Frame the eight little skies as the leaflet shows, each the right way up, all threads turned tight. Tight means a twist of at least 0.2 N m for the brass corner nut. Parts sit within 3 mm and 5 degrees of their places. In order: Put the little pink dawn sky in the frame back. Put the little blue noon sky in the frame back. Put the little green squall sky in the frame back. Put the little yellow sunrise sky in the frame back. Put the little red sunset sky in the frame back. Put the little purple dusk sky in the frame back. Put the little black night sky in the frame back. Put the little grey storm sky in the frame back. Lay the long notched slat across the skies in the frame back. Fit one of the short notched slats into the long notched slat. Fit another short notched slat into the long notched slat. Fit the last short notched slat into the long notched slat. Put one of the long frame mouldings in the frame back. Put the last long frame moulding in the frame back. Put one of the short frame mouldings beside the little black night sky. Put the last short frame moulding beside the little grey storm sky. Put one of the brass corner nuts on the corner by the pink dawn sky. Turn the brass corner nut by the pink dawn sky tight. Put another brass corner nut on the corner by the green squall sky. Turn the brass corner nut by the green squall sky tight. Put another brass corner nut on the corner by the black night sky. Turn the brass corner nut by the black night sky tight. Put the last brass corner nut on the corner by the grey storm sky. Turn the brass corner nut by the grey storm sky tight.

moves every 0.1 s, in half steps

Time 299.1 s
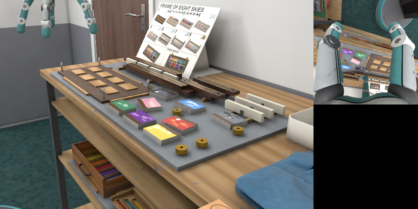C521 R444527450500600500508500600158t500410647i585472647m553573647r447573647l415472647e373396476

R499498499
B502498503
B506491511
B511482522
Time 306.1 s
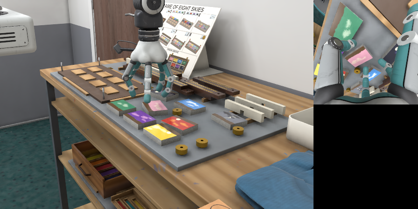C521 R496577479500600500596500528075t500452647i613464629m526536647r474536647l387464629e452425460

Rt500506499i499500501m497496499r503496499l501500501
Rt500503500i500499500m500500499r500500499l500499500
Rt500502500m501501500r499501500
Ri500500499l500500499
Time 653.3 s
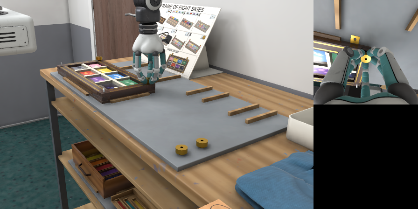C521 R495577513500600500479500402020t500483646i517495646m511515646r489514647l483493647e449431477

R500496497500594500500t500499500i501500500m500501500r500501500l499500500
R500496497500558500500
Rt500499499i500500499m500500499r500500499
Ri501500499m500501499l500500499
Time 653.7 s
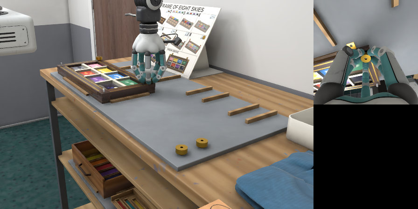C521 R495577513500600500438500421024t500481646i519494646m512517647r488516647l481493647e449431477

Rt500496499i504499499m502503499r497502499l497498499
Rt500496500i504499500m502504499r497503499l496498499
Rt500497500i503499500m501503500
Rt500499501i501499501l497500500
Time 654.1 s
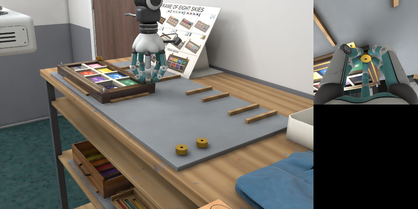C521 R495577513500600500438500421031t500477646i522493645m514520646r485518646l478492646e449431477

R499500499t500499501m500500501
Ri501499501r500501501
hold
hold
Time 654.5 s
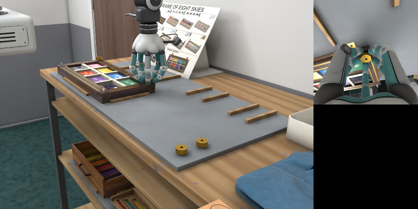C521 R495577513500600500438500421033t500476646i523493646m514520647r485520647l477492646e449431477

R498498496501458499500r501500500
R498498496501414499500
R500498497500396500500
R500498497499396501500
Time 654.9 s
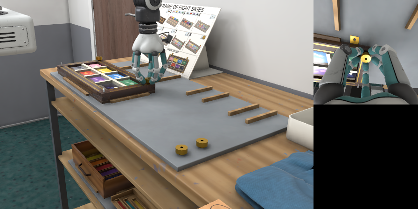C521 R495577513500600500494500400033t500476646i523492646m514520647r485520647l477492646e449431477

R500498497500396500500
R500498497500396500500
R500498497500396500500
R500498497501396501500
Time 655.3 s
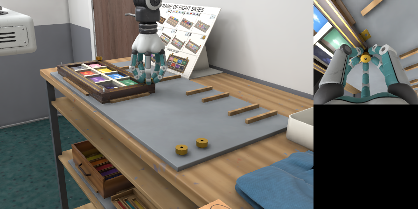C521 R495577513500600500566500425033t500476646i523492646m514520647r485520647l477492646e449431477

R500498497501396501500
R500498497500396500500
R499498499500396500500
R499498499500396500500
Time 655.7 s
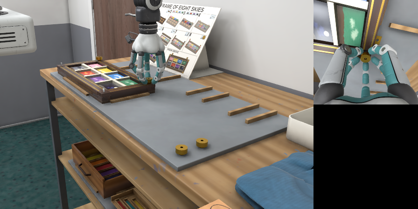C521 R495577513500600500600500493033t500476646i523492646m514520647r485520647l477492646e449431477

R500498497500396500500
R500498497500396500500
R500498497500396500500
R500498497500394500500
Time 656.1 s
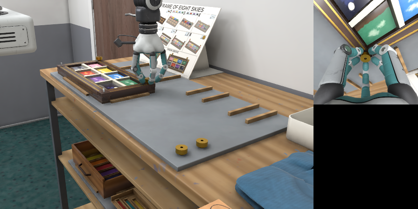C521 R495577513500600500576500565033t500476646i523492646m514520647r485520647l477492646e449431477

R500498497500394500500
R500498497500396500500
R500498497500396500500
R499498499500396500500
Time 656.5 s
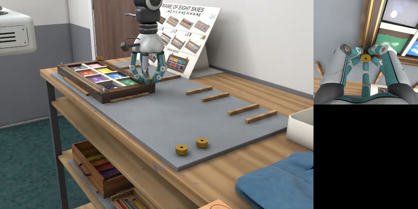C521 R495577513500600500508500600033t500476646i523492646m514520647r485520647l477492646e449431477

R499498499500396500500
R500498497500396500500
R500498497500396500500
R500498497500396500500
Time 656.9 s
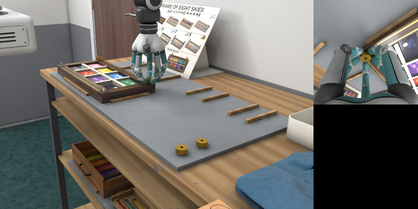C521 R495577513500600500436500577033t500476646i523492646m514520647r485520647l477492646e449431477

R500498497500396500500
R498500496500396500500
R500500497500396500500
R499498499500396500500t500503500i498501500m498497499r502497499l502501500
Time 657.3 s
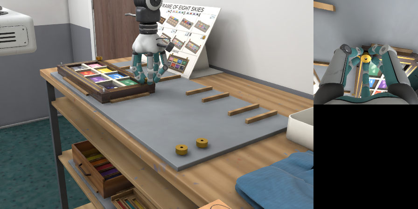C521 R495577513500600500400500510033t500476646i523492646m514520647r485520647l477492646e449431477

R499498499500396500500t500505500i496501500m497495499r503495499l504502500
R500498497500406500500m497496500r503496500
R500498497500442500500t500505500i496501500m498496500r503496500l504501500
Rt500505500i496501500m499498500r503497500l504501500
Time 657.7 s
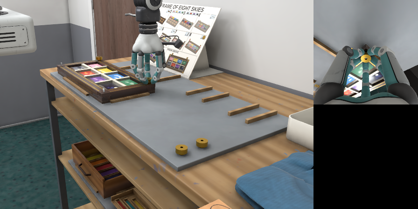C521 R495577513500600499410500456023t500481647i520494647m512516647r488516647l481494646e449431477

Rt500499500i496502500m501500500r501500500l504501500
Rt500499499i500500499r500501499l504502500
R500498497500510500500t500506497i494502497m496494497r505494497l505502498
R500498497500544500500t500514494i484505491m490486491r511486491l514505491
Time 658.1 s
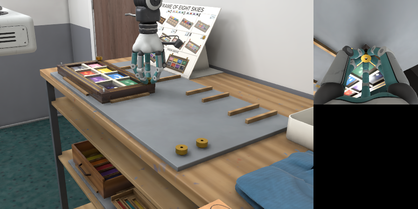C521 R495577513500600499407500463022t500482646i519494647m512516647r489516647l482495647e449431477

R498498496500580500500t500519490i476508485m485479485r515479485l522507485
R498498496501596499500t500515493i481507489m487484489r512483489l518504489
R498498496501598499500t500516491i480509487m486482487r513482487l520504488
R497498497500598500500t500518490i478510485m485481485r515480485l522505486
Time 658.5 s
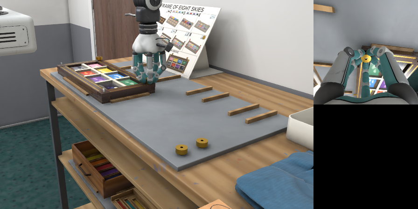C521 R495577513501600500405501531020t500483647i517493646m511515646r489514646l483495646e449431477

R499498499501596501500t500520488i476510483m484479483r516478482l524506483
R499498499500588500500
R499498499500582500500l524505484
R499496499500578500500i476511484
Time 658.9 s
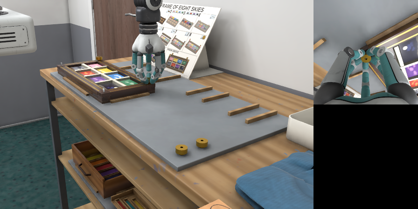C521 R495577513500600500443500582019t500483647i517493646m511515646r489514646l484496646e449431477

R499496499500578500500
R499498499500578500500
R499496499501578499500
R499496499501578499500
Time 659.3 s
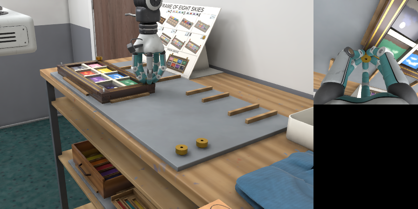C521 R495577513500600500498500600019t500483647i517493646m511515646r489514646l484495646e449431477

R499496499500578500500
R500496500500578500500
R500496500501578499500
R500496500501578499500
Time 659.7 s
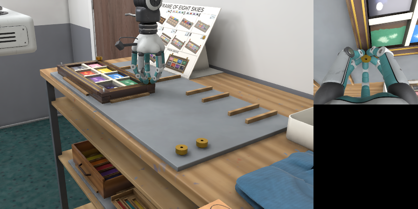C521 R495577513500600499553500585019t500483646i517493646m511515646r489514646l483495646e449431477

R500496500501574499500
R500496500500562500500i477512484r517479483l524504485
R500496500500552500500
R500496500501548499500
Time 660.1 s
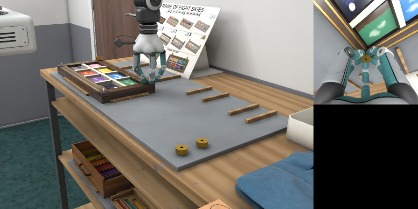C521 R495577513500600499585501553019t500483646i517493646m511515646r489514646l483495646e449431477

R500496500501548499500
R500496500501546499500
R500496500501546499500
R500496500500548500500t500520487i477513483m483480483r517478482l524502484
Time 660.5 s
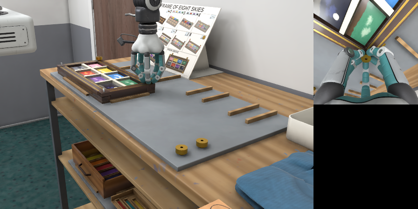C521 R494577513500600499598500521019t500484646i517493646m512514646r490515646l483496646e449431477

R500496500500548500500
R501496499501546499500
R501496499501546499500
R501496499501548499500i477514483m482481483r516477482l524501485
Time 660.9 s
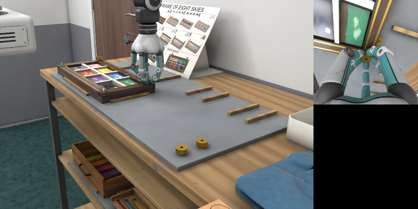C521 R494578513500600500599500486019t500484646i517493646m512514646r491515646l483497646e449431477

R503496500500548500500
R503496500500548500500i477515483m480481483r514477482l524499485
R503496500501546499500m479482483r514476482l525498485
R501496499501534499500
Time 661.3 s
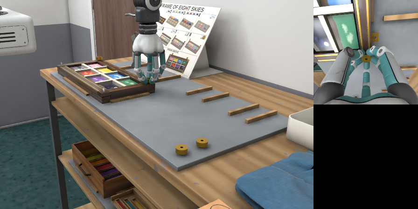C521 R494578513500600500589500455019t500484646i517493646m513513646r492516646l483497646e449431477

R501496499500522500500i478516483m478483483r512475482l525496485
R503496500500518500500
R503496500501518499500i477517482m476484483r510474482l525495485
R503496500501518499500
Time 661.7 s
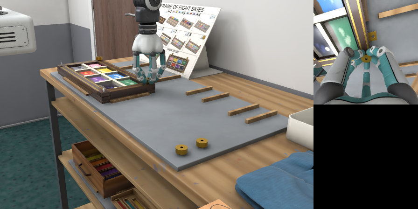C521 R494578513500600500583500444019t500484646i517494646m514513646r492516646l485493645e449431477

R503496500500518500500
R503496497500518500500i478515484m475485483r510473482l519506488
R503496497501516499500
R503496497501516499500r509472482l519508488
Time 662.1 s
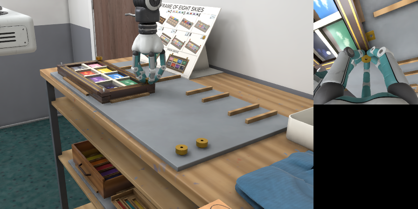C521 R494578513500600500577500436020t500484646i517495646m514513646r492516646l486491645e449431477

R503496497500518500500
R503496497500518500500
R503496497500518500500t501520488i479514485r509471481l519508488
R500498497500500500500
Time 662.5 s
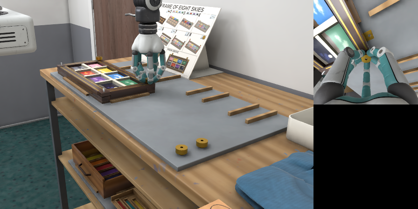C521 R494578513500600499570500428020t500484646i517495646m514513646r492517646l486492645e449431477

Rm474485482r508470480l520509487
hold
Rt501519487i480513485l519510487
Rt501519487m475485482l519511487
Rt501518489i481509487m478483483r511473481l517510488
Rt500508496i492505495m490492494r505488493l508504495
Rt500500501i500501500m499500500r500499500l500499500
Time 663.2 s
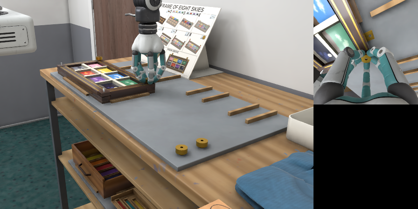C521 R494578513500600499572499431020t500484646i517495646m514513646r492517647l485492645e449431477

Rt500499500i501500500m500501500r499500500
Rr499500500l499500500
Rt500500499i500501500m499501500r499500500
Rt500499499i501500499m500502499r498501499l498500499
Rt500495499i505499499m501505499r496503499l495499499
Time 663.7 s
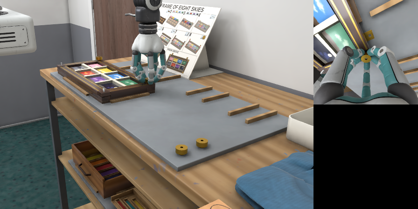C521 R494577513500600499572500430025t500481646i519494646m515515646r490519647l483491645e449431477

Rt500493499i506498499m501507499r495502499l492500500
Rt500494500i505499500m500506500r496501500l494501501
Rt500498501i502499501m499502501
Ri500500501l499501501
Rl500501501
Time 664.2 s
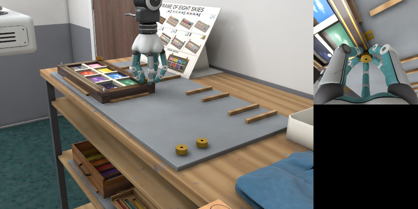C521 R494578513500600499572500430034t500475647i524493646m515521647r486520646l476492646e449431477

R500494497
R500490497
R500488497
R499486499
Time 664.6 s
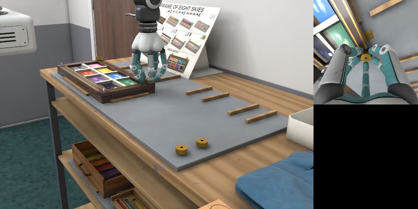C521 R494576513500600499572500430033t500476647i524493646m515520647r486520646l477492647e448430477

hold
R498496496
hold
R500498497
Rt500499500l499500500
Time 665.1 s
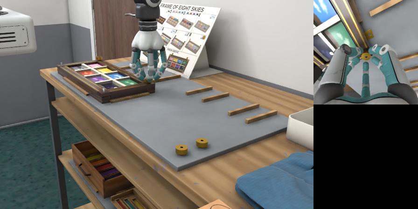C521 R494575513500600499572500430033t500476647i524493646m515520647r486520646l477492647e448429477

R498490496500494500500
R501480493500488500500
R505474483500470500500
R509474470500448500500
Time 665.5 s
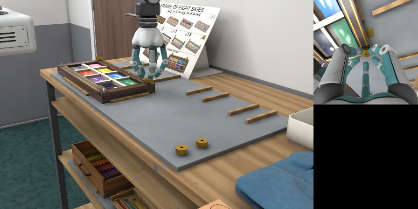C521 R495572512500600499579499439034t500475647i524493646m515520647r486520646l476492647e447427475

R513482453500434500500
R521492438501428501500
R525500425501426501500
R527500417501428499500
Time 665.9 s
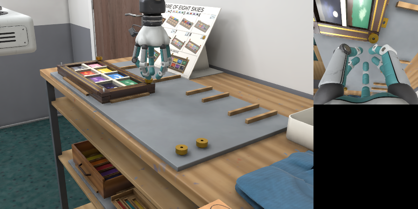C521 R499570500500600500599500487034t500475647i524493646m515520647r486520646l476492647e448425468

R527498414500428500500
R527498414500428500500
R527498414499430499500
R527498414499430499500
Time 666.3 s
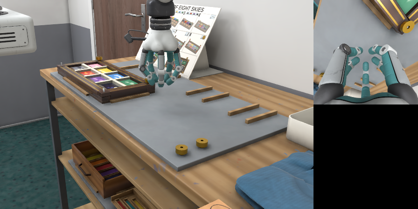C521 R505570481500600500592499539034t500475647i524493646m515520647r486520646l476492647e451423459

R526498415500430500500
R526500415500430500500
R527500414499428499500
R527498414499428499500
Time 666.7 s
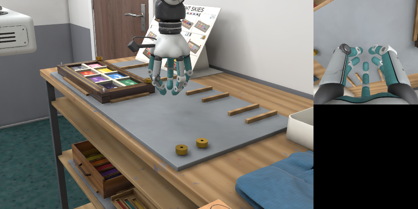C521 R511570463500600501560499580034t500475647i524493646m515520647r486520646l476492647e454424450

R527498414500430500500
R526500415500430500500
R526500415499428499500
R526498415499426499500
